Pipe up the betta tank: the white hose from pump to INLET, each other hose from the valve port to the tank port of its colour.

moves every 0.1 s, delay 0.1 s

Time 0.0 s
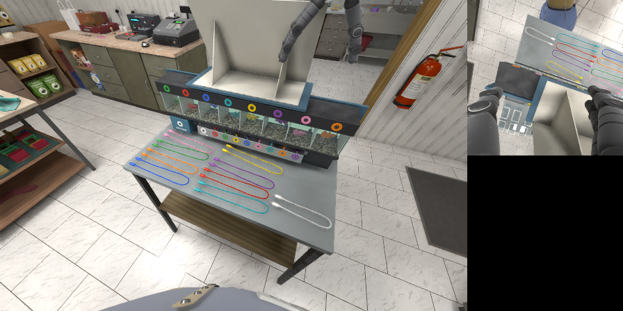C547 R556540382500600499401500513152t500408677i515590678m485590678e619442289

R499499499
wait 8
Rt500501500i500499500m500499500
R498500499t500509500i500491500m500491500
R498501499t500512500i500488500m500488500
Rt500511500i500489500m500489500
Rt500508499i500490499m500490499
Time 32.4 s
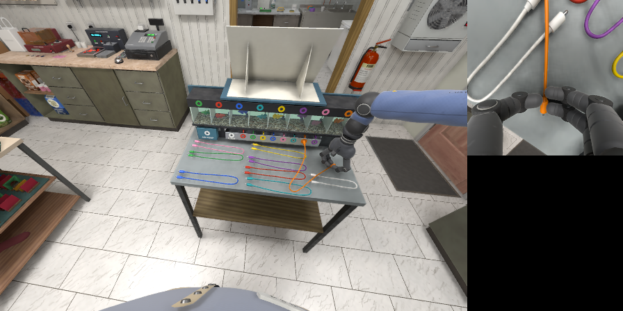C547 R623675395500600500448500585004t500484659i515508659m485513661e670539309

R498485499
R497480498e500491498
R496479497
R496482497
R497489499
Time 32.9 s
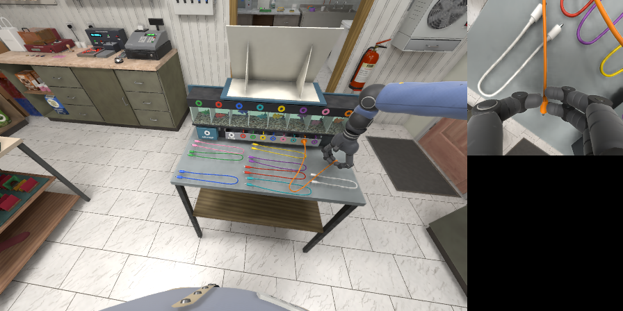C547 R622666394500600500448500585004t500484659i515508659m485513661e671534307

R498496499
hold
hold
R498487499500499500500t500508496i500496498m500491496
R498475501500497499500t500514492i500492495m500487493
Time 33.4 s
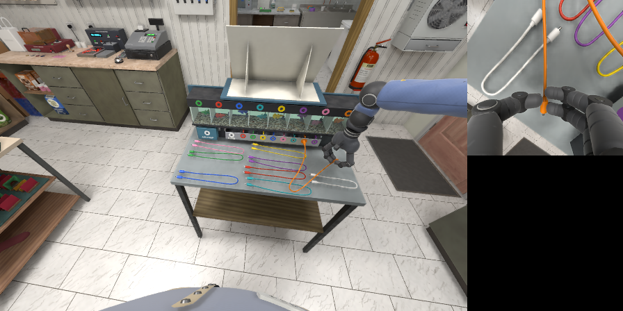C547 R621664394500600500447500585004t500484659i515508659m485513661e670533307

R497462505501492498500t500518489i500488494m500483491e497480499
R496453510502485497500i500488493m500483490e495475500
R501446511502477496500t500518488m500482490e496472496
R505444509503471496500t500519487i500489493m500481489e499471490
R506445504504469496500e503473483
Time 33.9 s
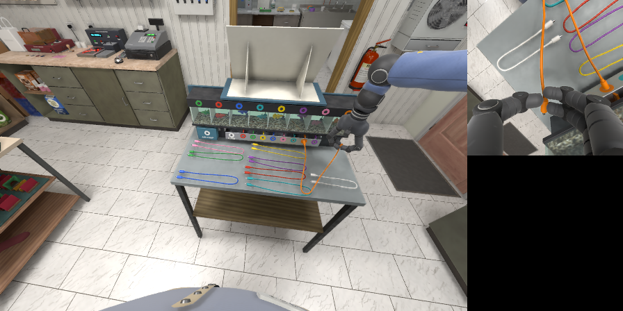C547 R623639399504600506422500562002t500485659i515506658m485514662e670518303

R504447501505469497500e506477479
R503454499504472497500i500489493
R503463500504476498500
R503475510503482499500t500511494i500492498m500489495
R504484519501488499500i500492498
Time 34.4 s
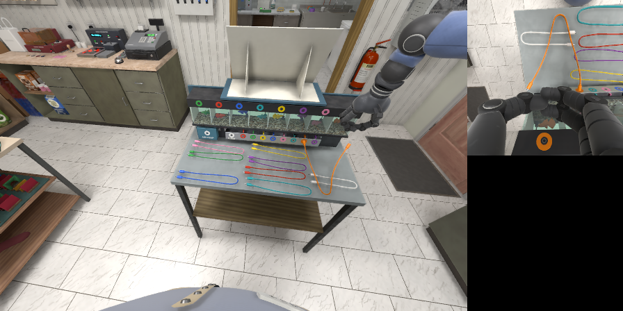C547 R625617402503599516402500518000t500494655i515501655m485503657e673509294

R502492518m500491495
Rt500511494i500494498m500492495
R499498499501500500500t500509495i500496499m500494496
R500498497t500508496m500495497
Rt500505497i500498500m500497498
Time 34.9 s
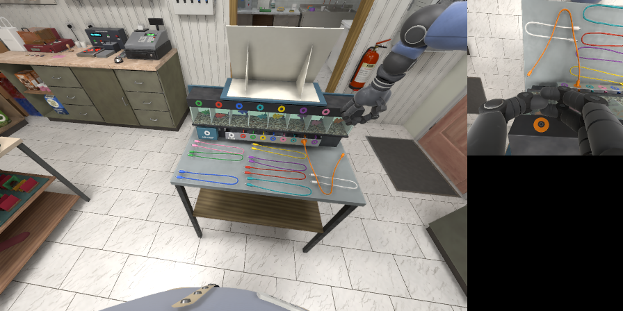C547 R626615406502599516401500513000t500493657i515502656m485503658e671509296

Rt500503498i500500501m500499499
Rt500500499i500502502m500501499
Rt500499500i500503502m500502500
Rt500497501i500504503m500502501
Rt500498500m500501500
